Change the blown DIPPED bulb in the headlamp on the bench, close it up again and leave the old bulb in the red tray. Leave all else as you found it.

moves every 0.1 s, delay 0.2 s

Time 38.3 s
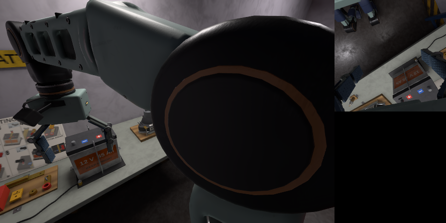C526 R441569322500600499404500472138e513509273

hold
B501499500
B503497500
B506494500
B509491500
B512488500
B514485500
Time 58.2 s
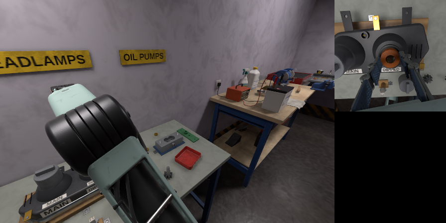C526 R416606357500600500565500576046e475528293

R501500501500471500500
R501500501500462500500
R501500501500455500500
R501500501500449500500
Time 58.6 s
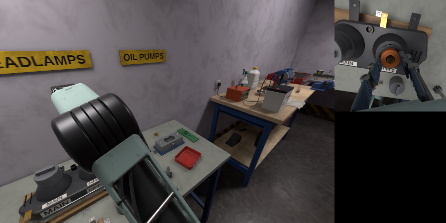C526 R416606357500600500545500589045e476528294

R501500501500446500500
R501500501500446500500
R501500501500446500500
R501500501500445500500
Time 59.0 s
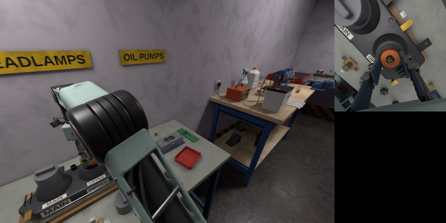C526 R416606357500600500465500594045e479527297

R501500501501446499500
R501500502501445499500
R500500502500446500500
R500500502500446500500
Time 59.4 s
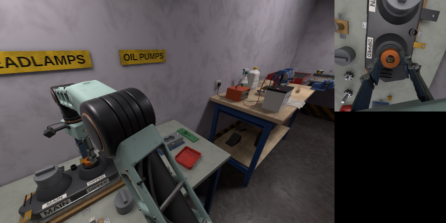C526 R416606357500600500412500548045e482527299

R500500502500445500500
R500500502501446500500
R500500502501446500500
R500499502501446500500
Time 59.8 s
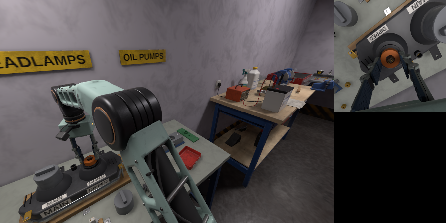C526 R416606357500600499408500460045e484527303

R500499502501445500500
R500500502501445500500
R500500502501446499500
R500500501501446499500
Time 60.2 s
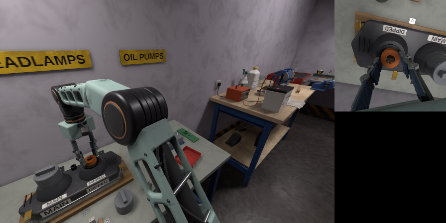C526 R416606357500600499456499410045e487527306

R500500501501446500500
R500500501501445500500
R500500501501446500500
R500500501501447500500
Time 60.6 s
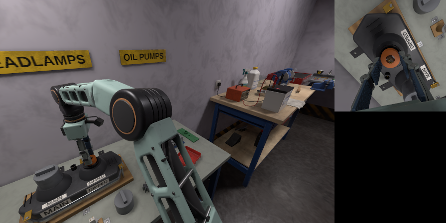C526 R416606357500600499535499406045e489528309

R500500501501446500500
R500500501501446500500
R500500501501446500500
R500500501500446500500
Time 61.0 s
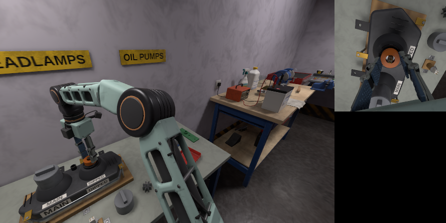C526 R416605357501600500595499470045e491529313

R500500501500446500500
R501500501500447500500
R501500501500455500500
R501500501500465500500
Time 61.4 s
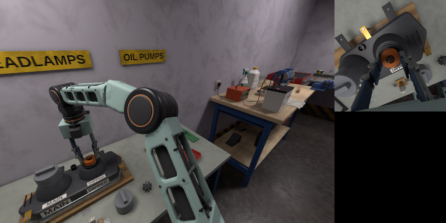C526 R416605357500600500587500549045e493531316

R501498501500478500500
R501497501500490500500
R501498501500497500500
R500499500
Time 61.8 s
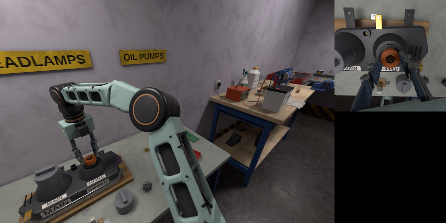C526 R416605357500600500558500582045e495532319

hold
hold
hold
hold
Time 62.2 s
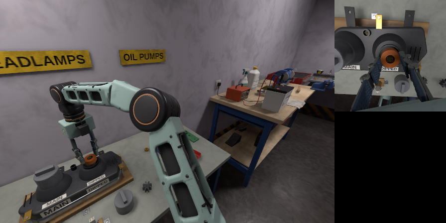C526 R416604358500600500557500582045e495532319

R500484500
R500470496
R499468479500503500500
R498475461500508500500
R498485448501514500500
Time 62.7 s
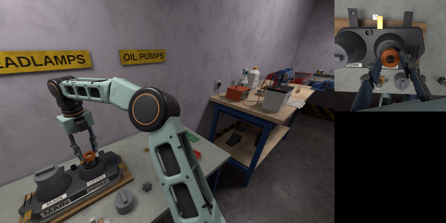C526 R416598357500600500557500582045e495531318

R498495442500520500500
R497500440499524500500
R497500439499525500500
R498501439499526500500
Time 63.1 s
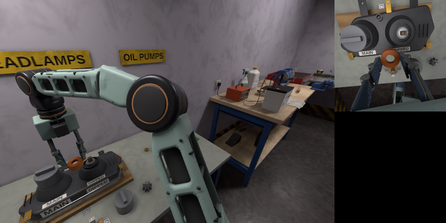C526 R415591336500600501572500569045e498522306

R498506442499526500500
R497523451499526500500
R498540462499526500500
R498552475499526500500
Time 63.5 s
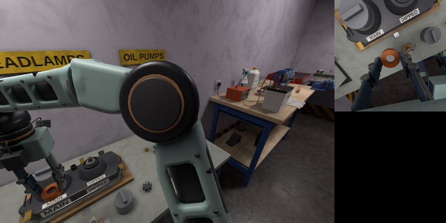C526 R414592310500600501593500537045e501515293

R499556486499526501500
R500555493499525501500
R500551497499525501500
R500544499500522500500
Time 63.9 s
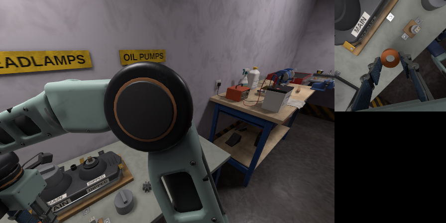C526 R414613298500600500600500499045e497516291

R500537500500518500500
R500529500500512500500
R500522500500506501500
R500514500
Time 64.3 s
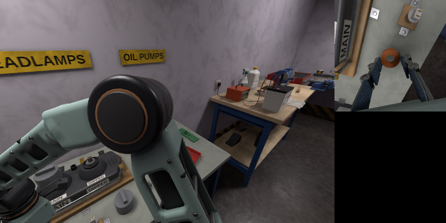C526 R414633297501600500594499466045e490520294

R500507500
R500503500
hold
hold
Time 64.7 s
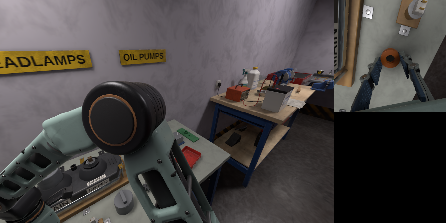C526 R414639297500600500592500461045e488521295

R500500500
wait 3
R500500500500500500518
hold
hold
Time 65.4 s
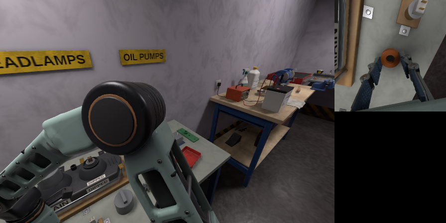C526 R414639297500600500592500461045e488521295

hold
hold
hold
R500495500
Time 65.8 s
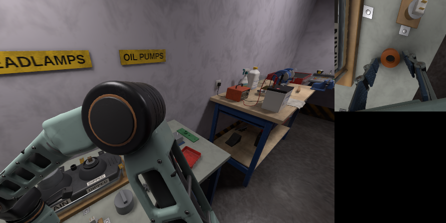C526 R414639297500600500592500461064e488521295

R500482500
R501467501500500500468
R500453501500502500500
R500445502500504499500
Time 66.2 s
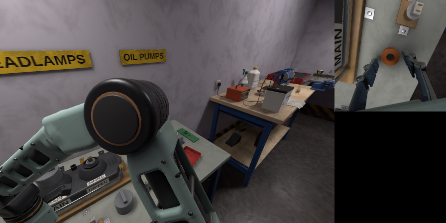C526 R414634297500600500592500461064e489520294

R500443504500506499500
R501442508500508500500
R501444513500509500500
R501448522500509499500
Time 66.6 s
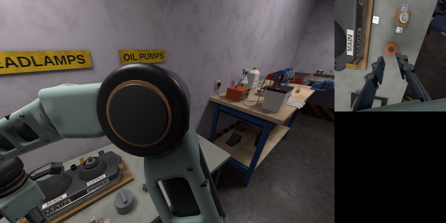C526 R414611299500600500589500455032e497515289

R501459534500509499500
R502473546500510499500
R502487556500510500500
R502498559500509500500
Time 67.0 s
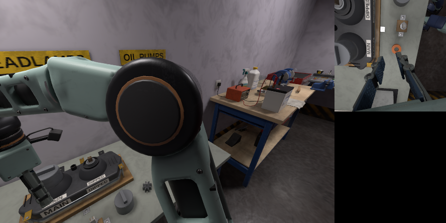C526 R414590310500600500582500443032e500514288

R502502560500509500500
R502501559500510500500
R502501554500510500500
R502503548501509500500
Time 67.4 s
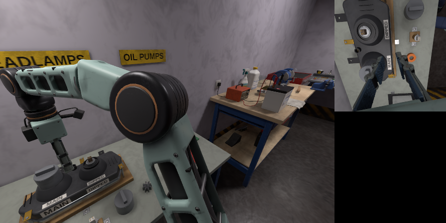C526 R415589335500600499574500432032e496519297

R502505540501509500500
R502508530501508500500
R500514515501505500500
R499515504501503500500
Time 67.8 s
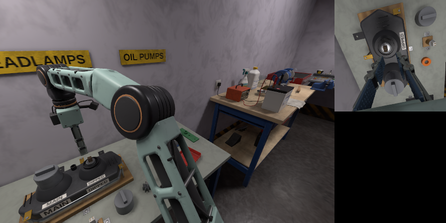C526 R416590355500600499563499423032e491526308

R500509500
hold
hold
hold
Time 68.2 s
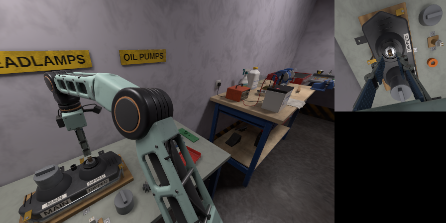C526 R416595357500600500560500420032e490528310

R500509500
R501519500
R501522501
R500517501
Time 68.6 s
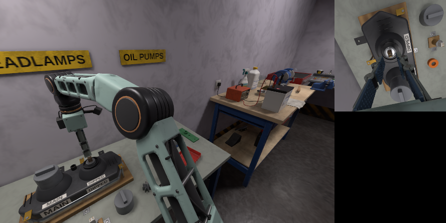C526 R416596357500600500560500420032e490527310

R500513500
R500509500
R501504500
hold
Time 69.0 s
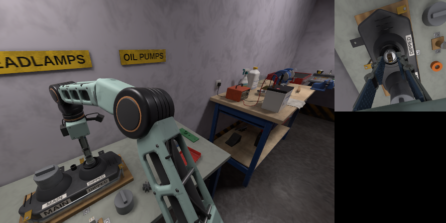C526 R416605357500600500560500420032e490528310

R500500500
R499500500500500500468
hold
hold
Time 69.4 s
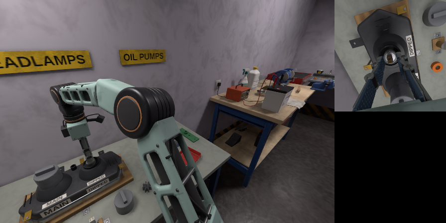C526 R416605357500600500560500420032e491528310

hold
hold
hold
hold
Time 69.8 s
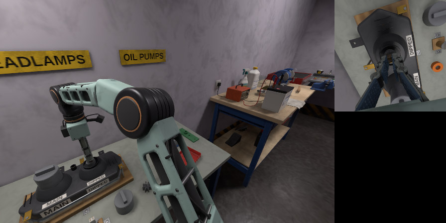C526 R416605357500600500560500420011e490528310

hold
R500484500
R502468500
R509456501
R519455505500499499500
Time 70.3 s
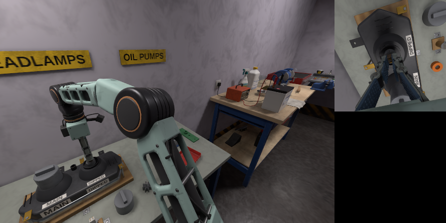C526 R416603357500600500560500420011e491528310

R536467510502498497500
R551483513504497495500
R559495514505497492500
R559499515506496491500
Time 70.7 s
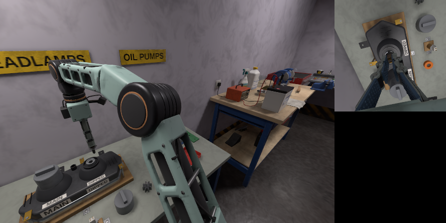C526 R425586359501600502562500421011e495524307

R558502516507495491500
R559501515508495491500
R559501515508496491500
R559501515508496490500
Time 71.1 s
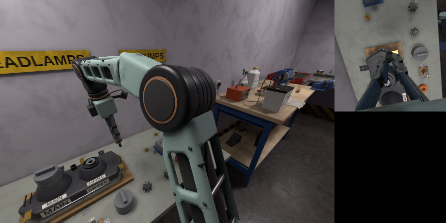C526 R450585366512599511566500425011e507516299

R559501515508495491500
R558501515508495491500
R558504515509496492500
R558508515509496492500
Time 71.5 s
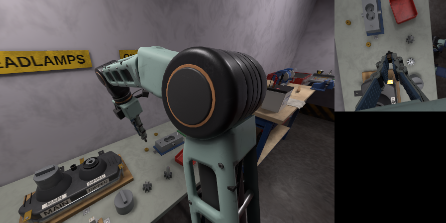C526 R476585373523594524572500430011e515511288

R556513514508495492500
R553520514508495492500
R550529513509495492500
R545536512510495493500
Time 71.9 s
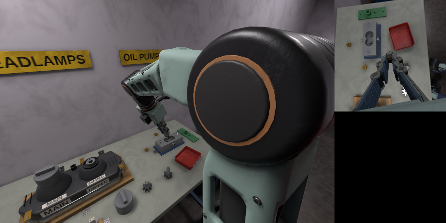C526 R498588379531588536576500435011e521508278

R536540510510496493500
R527541508509496493500
R519539506509495493500
R513535504509495495500
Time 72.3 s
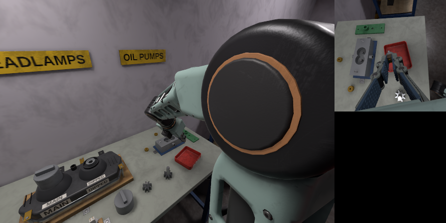C526 R519601384537579550580500440011e523508276

R507527503507497497500
R505521502504498498500
R502512501
hold
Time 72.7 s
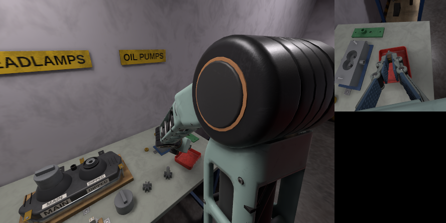C526 R527618386540567562584500446011e521509284

R500500500
hold
R500502501
R500512503
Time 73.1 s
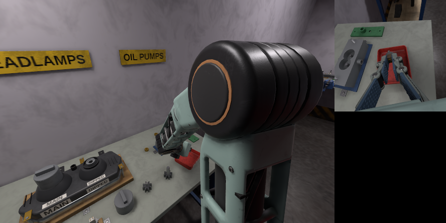C526 R528621386540566564585500447011e521510286

R500523505
R500527504
R500524502
R500518500
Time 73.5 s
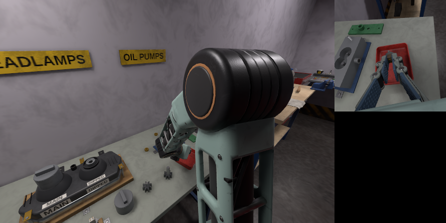C526 R528628388540566563585500447011e520511292

R500513499
R500506499
hold
hold
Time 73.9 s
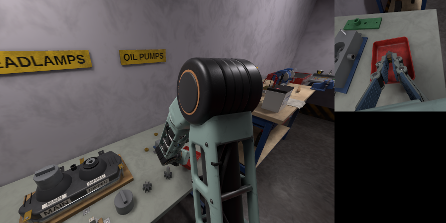C526 R528635388540566564585500447011e518514299

R500500500500500500521
hold
hold
hold
hold
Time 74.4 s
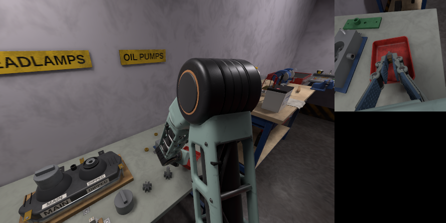C526 R528635388540566564585500447017e518514300

hold
R500497500
R498484498
R496468494
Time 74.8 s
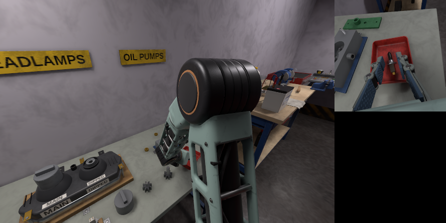C526 R528635388540566564585500447032e518514300

R492455489499501501500
R487450484497502502500
R475457476494503503500
R463469468491504505500
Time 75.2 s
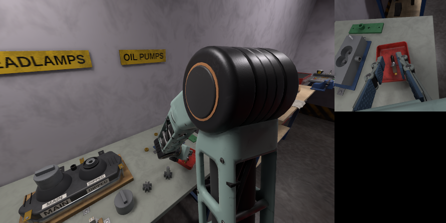C526 R526623385540567563584500447032e520510287

R456484464489505507500
R453495462489506508500
R451500460489506508500
R450501460488506509500
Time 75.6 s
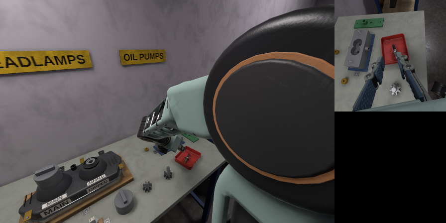C526 R512608373537576553581500442032e522508271

R451501460488506509500
R450502461489506509500
R451502461489506509500
R451502460489506510500
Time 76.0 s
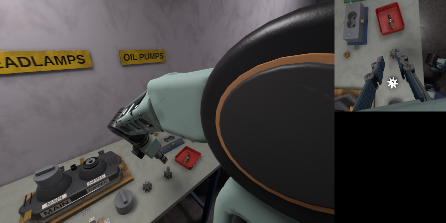C526 R494608358532586539577501436032e521508270

R451501460489506510500
R450501460489506510500
R450502461490506511500
R451502461490506511500
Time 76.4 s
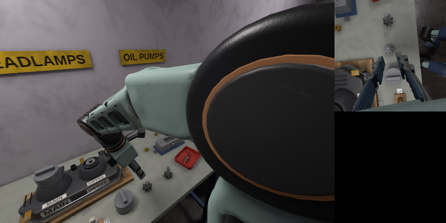C526 R470608338521595521570500429032e519508273

R453503462491506510500
R457505466492506509500
R464510471493504508500
R472514478496502505500
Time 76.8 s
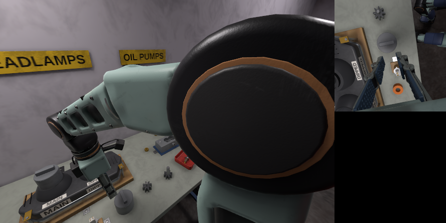C526 R449609322508599507564500423032e515509276

R484518487498501502500
R493519494
R498512499
R500504500
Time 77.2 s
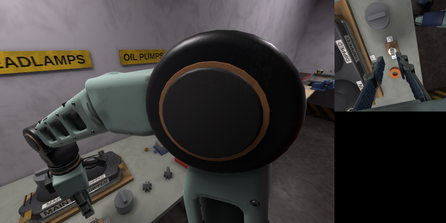C526 R437614312501600501561500421032e511510280

hold
hold
R502509499
R503519497
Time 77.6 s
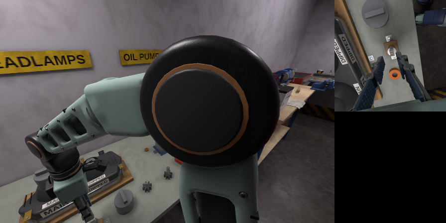C526 R437618312500600500561500421032e510510281

R502521497500499500500
R501518498
R501513499
R501509500
